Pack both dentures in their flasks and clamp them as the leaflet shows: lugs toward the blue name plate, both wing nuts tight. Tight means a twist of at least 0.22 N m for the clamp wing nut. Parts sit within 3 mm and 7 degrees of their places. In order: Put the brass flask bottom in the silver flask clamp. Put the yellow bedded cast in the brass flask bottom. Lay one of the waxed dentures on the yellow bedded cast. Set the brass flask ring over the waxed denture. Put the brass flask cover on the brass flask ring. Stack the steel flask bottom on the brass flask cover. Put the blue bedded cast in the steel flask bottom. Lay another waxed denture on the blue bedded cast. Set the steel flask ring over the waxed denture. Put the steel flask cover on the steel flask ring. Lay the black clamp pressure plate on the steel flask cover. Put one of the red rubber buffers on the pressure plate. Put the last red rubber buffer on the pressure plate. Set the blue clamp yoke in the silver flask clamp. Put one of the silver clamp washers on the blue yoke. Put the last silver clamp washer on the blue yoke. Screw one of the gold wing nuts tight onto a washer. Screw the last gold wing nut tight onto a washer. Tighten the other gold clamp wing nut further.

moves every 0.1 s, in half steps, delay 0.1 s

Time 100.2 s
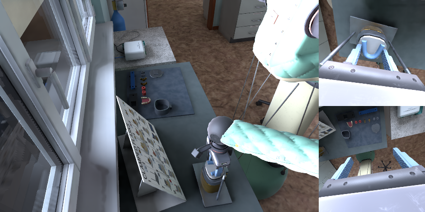C544 R488569544500600500483500598110e540569645 L543688361503600500485500599056e640592292

L501512503
L501506503
hold
L502498501
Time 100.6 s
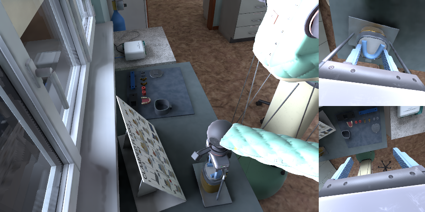C544 R488569544500600500483500598110e540569645 L543691361503600500485500599056e639593292

hold
hold
L501498503500500500516
hold
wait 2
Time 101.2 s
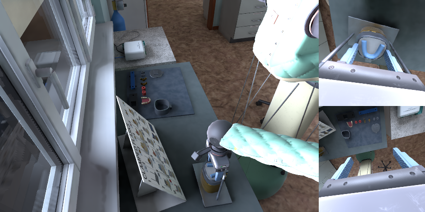C544 R488569544500600500483500598110e540569645 L543691361503600501485500599072e639593292

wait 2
L504492501
L502480501
L492474499
L473474497
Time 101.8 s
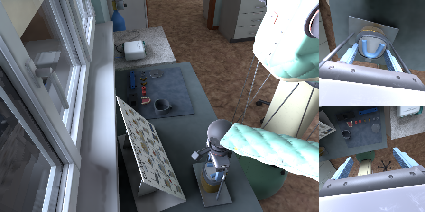C544 R488569544500600500483500598110e540569645 L543689361503600501485500599072e640593292

L444480496
L413488494e416500512
L400498509
L399502536
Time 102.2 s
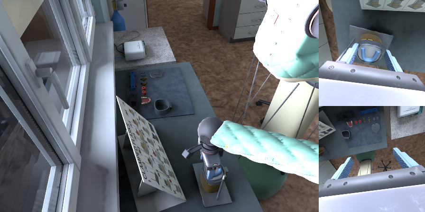C544 R488569544500600500483500598110e540569645 L529686360503600501485500599072e626593294

L419504566
L439504589
L455504603
L462504607e392516544
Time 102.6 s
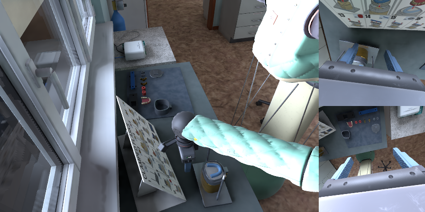C544 R488569544500600500483500598110e540569645 L513688374503600501485500599072e605596300

L461506609e391514550
L460508607499500502500e396520554
L459510611e396522558
L460508607501502503500e401522562
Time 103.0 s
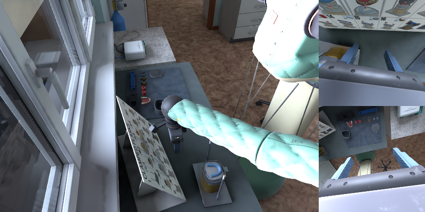C544 R488569544500600500483500598110e540569646 L504690396503600500485500599072e585599310

L461506605e407522564
L462506607e404524573
L463506606e410520573
L462508607499502502500
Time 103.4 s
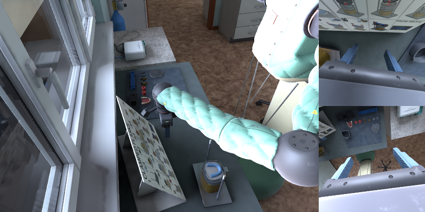C544 R488569545500600500483500598110e540569646 L497691415502600500486500599072e571602319

L460508607
L461508605
L463508606e423522590
L463508606e427518594
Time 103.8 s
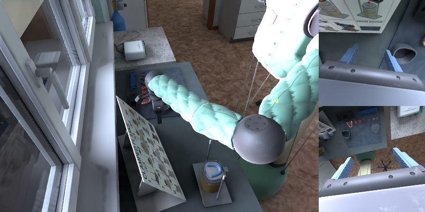C544 R488569545500600500483500598110e540569646 L487694440502600500487500599072e550607340

L463506604501502503500
L463506606
L461506605
L461508603e444520606
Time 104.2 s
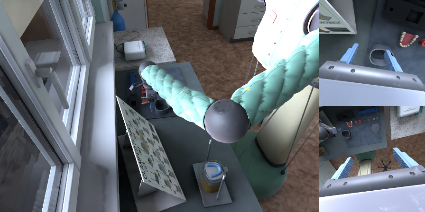C544 R488569545500600500483500598110e540569645 L478696462501600500487500599072e538610358

L463510599
L464516595499502502500
L471524579
L484532549
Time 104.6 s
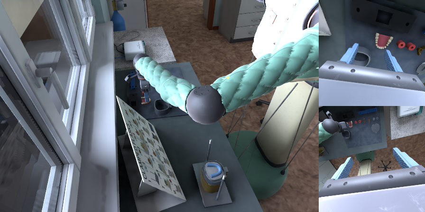C544 R488569545500600500483500598110e540569645 L470700483501600500488501599072e529614378

L494528519501500503500
L501514504
hold
hold
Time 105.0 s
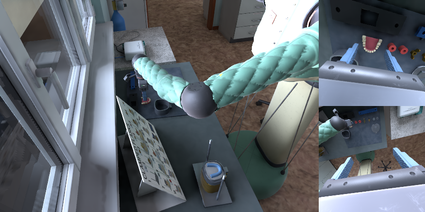C544 R488569544500600500483500598110e539568645 L468705488501600500488500599072e529617381

hold
hold
hold
L504498495
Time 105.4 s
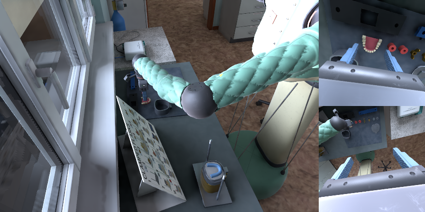C544 R488569545500600500483500598110e540569645 L468704488500600500488500599072e528617381

hold
hold
L501496498
hold
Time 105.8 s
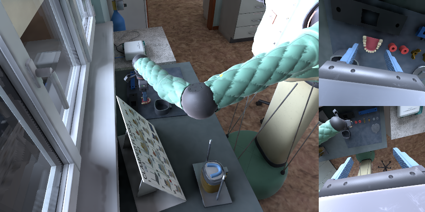C544 R488569545500600500483500598110e540568645 L468705487500600500488500599072e529617380

L503500499
L503520497e499516515
L501542496e500524519
L501548496
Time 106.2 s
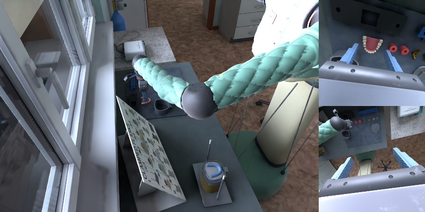C544 R488569545500600500483500598110e540568645 L468707487500600500488500599072e529618381

L503540499
L503520497
hold
hold
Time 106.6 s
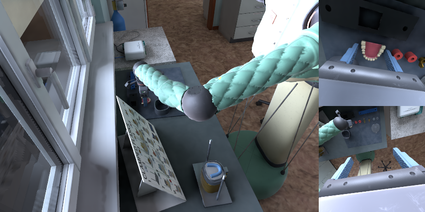C544 R488569545500600500483500598110e540568645 L468715487500600500488500599072e529621382

hold
L503496499500500500460
L502498501500500500460
L502498501500500500460
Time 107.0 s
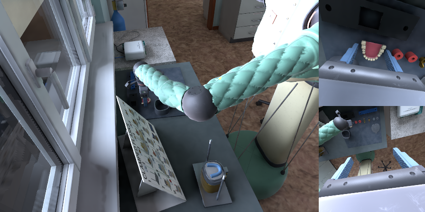C544 R488569545500600500483500598110e540569645 L468715487500600500488500599070e529621382

L503498499500500500460
L503496499500500500490
L503496499499500502490
L503496499501500503490
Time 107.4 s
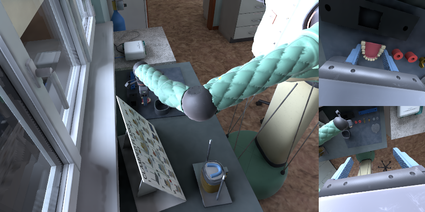C544 R488569545500600500483500598110e540569645 L468715487500600500488500599056e529621382

hold
hold
hold
hold
L502468494
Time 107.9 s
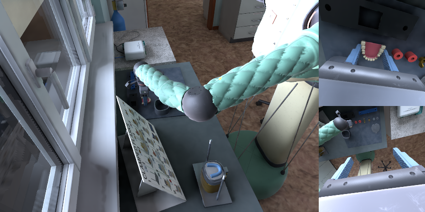C544 R488569545500600500483500598110e540569645 L468715487500600500488500599056e529621382

L506438487
L513424466
L525432443e510464453
L532450418
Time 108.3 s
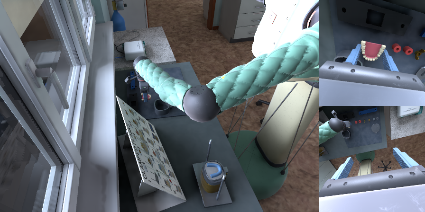C544 R488569545500600500483500598110e539568645 L471702481499600500488500599056e531614373

L537466401
L543480392
L543480392e548486415
L542482394499500497500e548482421
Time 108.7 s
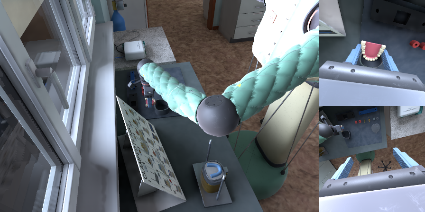C544 R488569544500600500483500598110e540569645 L479697460499600501488499599056e541610354

L542482392499498497500e554486419
L543482396e557490424
L542482394e561486424
L542482392e565484427
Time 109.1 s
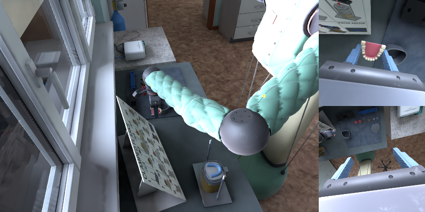C544 R488569545500600500483500598110e540569646 L487693438500600500488500599056e554605335

L542482394e568486430
L542480394e572484431
L541482396500498500500e572484437
L542482394e575484441
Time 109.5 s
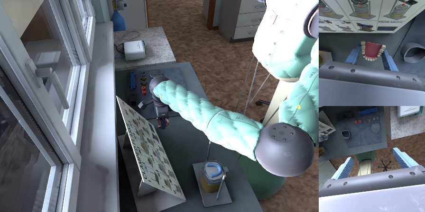C544 R488569545500600500483500598110e540569646 L496690417500600500487500599056e570601320

L540482393e578482442
L542482392
L542482394
L542480394
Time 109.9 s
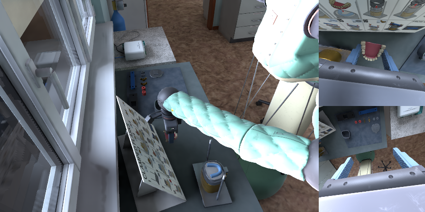C544 R488569545500600500483500598110e540569646 L504687395500600500487500599056e589597307

L542482392
L541482398500498500500e577482467
L542482398
L551480399
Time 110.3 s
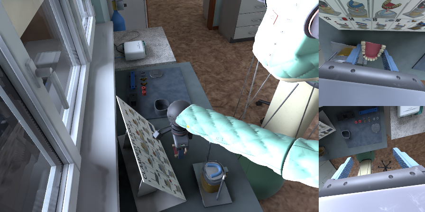C544 R488569544500600500483500598110e540569646 L512683373500600500486500599056e610593298

L561484411
L580486436
L597492467
L602496490
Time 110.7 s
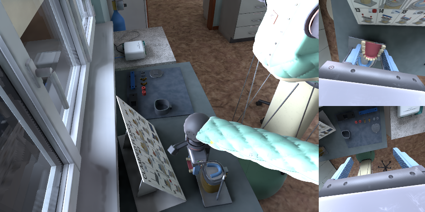C544 R488569544500600500483500598110e540569646 L528681359500600500486500599056e631592293

L589500505
L562512510
L535524508
L515520505
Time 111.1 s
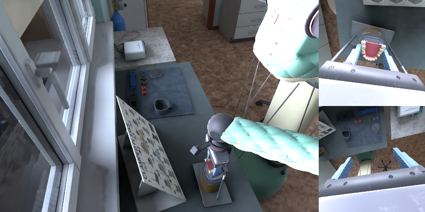C544 R489569544500600500483500598110e540569645 L542684360500600500486500599056e642592292

hold
hold
hold
hold
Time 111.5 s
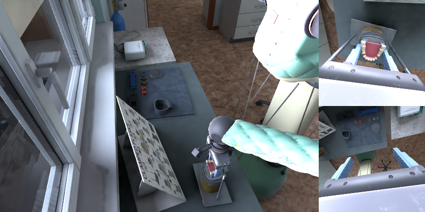C544 R488569544500600500483500598110e540569645 L542685360500600500486500599056e642592292

hold
hold
L501498504
hold
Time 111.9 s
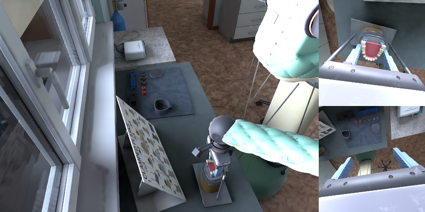C544 R488569544500600500483500598110e540569645 L542685361500600500486500599056e642592292

hold
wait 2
L503500503
L503506503
L502512501
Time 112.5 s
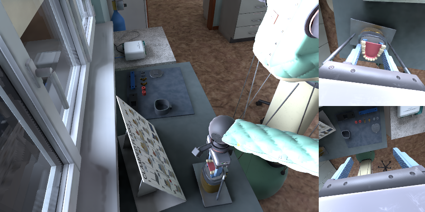C544 R488569544500600500483500598110e540569645 L542686361500600500486500599056e641592292

L502512501
L502508501e480498502
hold
hold
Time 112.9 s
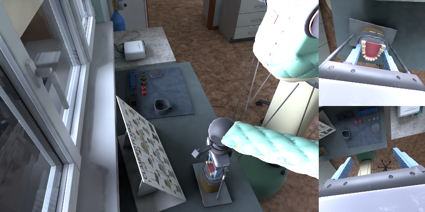C544 R488569544500600500483500598110e540569645 L542688361500600500486500599056e640592292

hold
hold
L501496503500500500540
hold
hold
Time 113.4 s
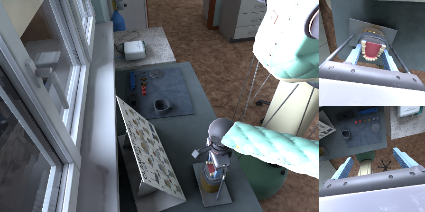C544 R488569544500600500483500598110e540569645 L542688361500600500486500599062e640592292

hold
hold
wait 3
L502496501
L502492501
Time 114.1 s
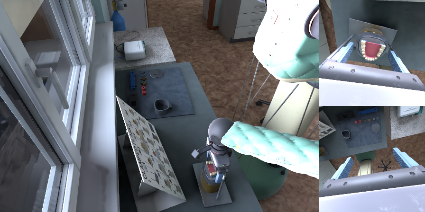C544 R488569544500600500483500598110e540569645 L542688361500600500486500599096e640592292

L502486501
L501480503
L499476502
L484476499
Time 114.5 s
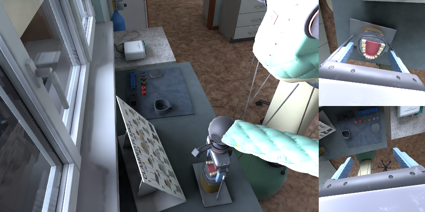C544 R488569544500600500483500598110e540569645 L542685361500600500486500599096e641591292

L461478496
L429486497
L405494500
L401500524
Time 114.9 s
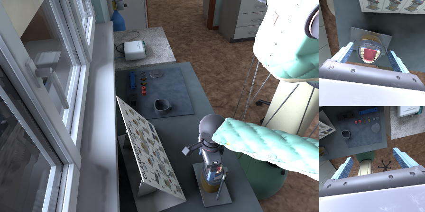C544 R488569544500600500483500598110e540569645 L528683360500600501486499599096e630592293

L418504551e386508527
L445506583
L465506604
L479508613
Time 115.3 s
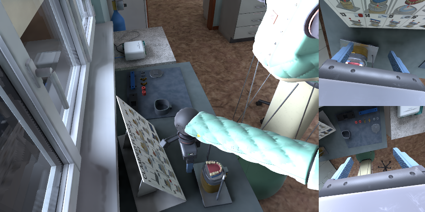C544 R488569544500600500483500598110e540569646 L515685374501600500486500599096e610594298

L480508616499502502500e397520542
L480510611e398516546
L477510613e396518552
L477510613e399524557
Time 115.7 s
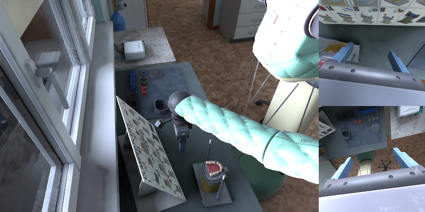C544 R488569544500600500483500598110e540569645 L510687398500600500487500599096e591597307

L479510613e399524563
L482508612e404522565
L482510612500502500500e408526568
L481510614e408526575
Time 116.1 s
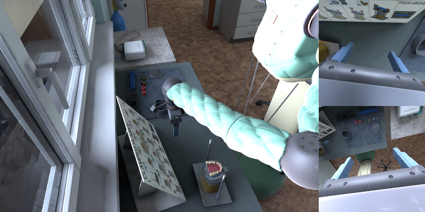C544 R488569545500600500483500598110e540569646 L505689421500600500487500599096e572602319

L480510611e413528578
L479510613e416526581
L479510613e418526588
L478508609e423522590
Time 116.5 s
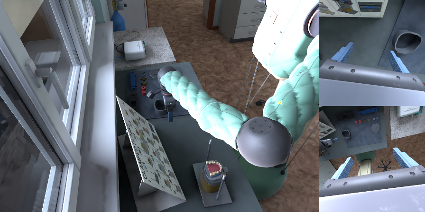C544 R488569545500600500483500598110e540569646 L500692445500600499487501599096e554606335

L480510609502502501500e429524592
L482516606
L485524596
L490532568
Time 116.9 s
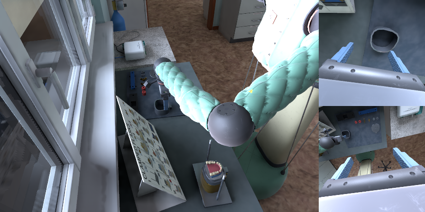C544 R488569545500600500483500598110e540569645 L496696467501600500488500599096e541611353

L495532534
L498522512
hold
hold
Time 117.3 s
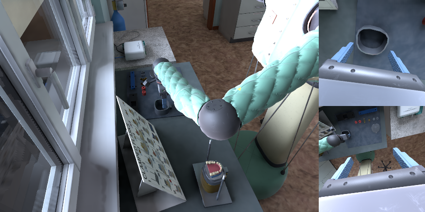C544 R488569544500600500483500598110e540568645 L494701472500600500488500599096e539614357

L503498499
L503498499
hold
L501498496
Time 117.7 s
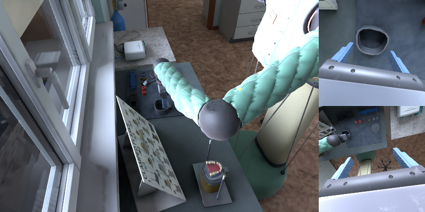C544 R488569545500600500483500598110e540569645 L495701472500600500488500599096e539614357

L502498494
hold
hold
hold
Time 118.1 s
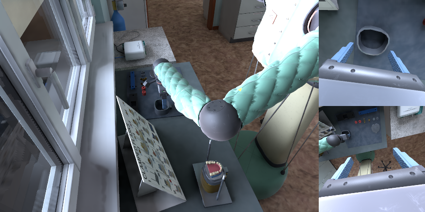C544 R488569545500600500483500598110e540569645 L495701471500600500488500599096e540614357

hold
L503512499500502500511
L503526499
L503534499
L503532499
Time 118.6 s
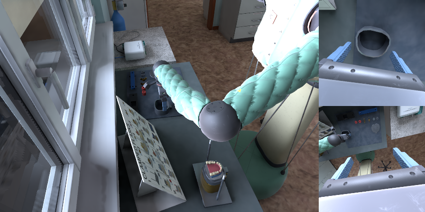C544 R488569545500600500483500598110e540569645 L494706471500600500489500599107e540617358

L504532499
L504528499
L503516499
hold
